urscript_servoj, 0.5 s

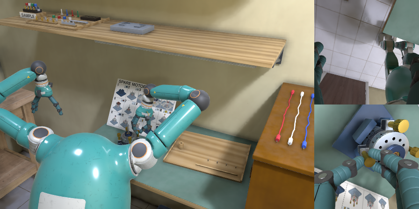R joints 153 75 -111 117 -47 68 119, 410 -117 983, -12 26 -96, -47 84 29, 6, tips 0 -11 144, 12 11 147, -12 13 147. L joints 125 109 -53 121 -51 115 -37, 320 341 1095, 0 0 -100, 0 -100 0, 126, tips 0 75 145, 12 -74 147, -12 -74 147. Torso joints 376. Camera -834 -500 1815, 86 20 -46, 22 -98 0
servoj([2.6732, 1.3025, -1.9409, 2.0337, -0.8167, 1.1819, 2.0822]) # right
rq_move(243) # right
set_thumb([0.000, -0.011, 0.144]) # right
set_index([0.012, 0.011, 0.147]) # right
set_middle([-0.012, 0.013, 0.147]) # right
servoj([2.1731, 1.8994, -0.9321, 2.1184, -0.8920, 2.0156, -0.6481]) # left
rq_move(0) # left
set_thumb([0.000, 0.075, 0.145]) # left
set_index([0.012, -0.074, 0.147]) # left
set_middle([-0.012, -0.074, 0.147]) # left
set_torso([0.376])

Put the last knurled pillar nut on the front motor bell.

servoj([2.5555, 1.3130, -1.7847, 2.0270, -0.8627, 1.2400, 1.3227]) # right
rq_move(224) # right
set_thumb([0.000, -0.017, 0.144]) # right
set_index([0.012, 0.016, 0.147]) # right
set_middle([-0.012, 0.018, 0.147]) # right
servoj([2.1764, 1.8986, -0.9294, 2.1160, -0.8901, 2.0197, -0.6465]) # left
set_torso([0.375])
